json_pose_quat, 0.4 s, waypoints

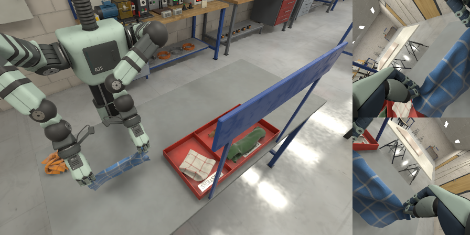R 518 -245 173, 1 0 -100, 100 1 1, 0, tips 12 34 106, 18 42 106, 4 42 106, -11 38 102. L 513 -51 173, 0 0 -100, -100 -1 0, 0, tips 13 -32 105, 19 -42 106, 2 -40 105, -10 -38 102. Base. Camera 923 -155 770, -58 39 -72, 57 82 -1
{"right": {"position": [0.518, -0.245, 0.173], "rotation": [0.005, 0.705, 0.709, 0.002], "gripper": 0.000, "thumb": [0.012, 0.034, 0.106], "index": [0.018, 0.042, 0.106], "middle": [0.004, 0.042, 0.106], "ring": [-0.011, 0.038, 0.102]}, "left": {"position": [0.513, -0.051, 0.173], "rotation": [0.001, 0.711, -0.704, 0.001], "gripper": 0.000, "thumb": [0.013, -0.032, 0.105], "index": [0.019, -0.042, 0.106], "middle": [0.002, -0.040, 0.105], "ring": [-0.010, -0.038, 0.102]}, "base": [0.000, 0.000, 0.000]}

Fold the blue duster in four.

{"right": {"position": [0.523, -0.245, 0.170], "rotation": [0.004, 0.705, 0.709, 0.001], "thumb": [0.016, 0.066, 0.089], "index": [0.015, 0.023, 0.096], "middle": [0.004, 0.031, 0.101], "ring": [-0.011, 0.039, 0.102]}, "left": {"position": [0.518, -0.051, 0.170], "rotation": [0.002, 0.711, -0.703, 0.000], "thumb": [0.017, -0.063, 0.090], "index": [0.015, -0.024, 0.096], "middle": [0.004, -0.032, 0.100], "ring": [-0.010, -0.039, 0.102]}}
